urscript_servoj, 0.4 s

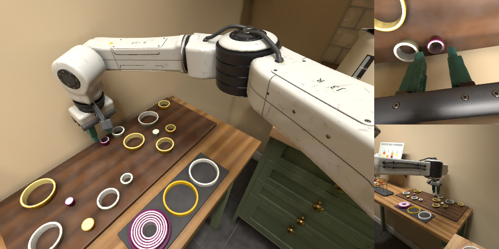R joints 25 88 -96 62 -94 73 -154, 970 105 59, 20 4 -98, -21 98 0, 35. Torso joints 385. Base. Camera 507 143 460, 56 -45 -69, -63 -78 0
servoj([0.4386, 1.5348, -1.6719, 1.0873, -1.6469, 1.2765, -2.6876])
rq_move(159)
set_torso([0.385])
set_base([0.000, 0.000, 0.0000])

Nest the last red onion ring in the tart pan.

servoj([0.4347, 1.5134, -1.6845, 1.0798, -1.6601, 1.2551, -2.6866])
set_base([0.000, 0.000, -0.0001])
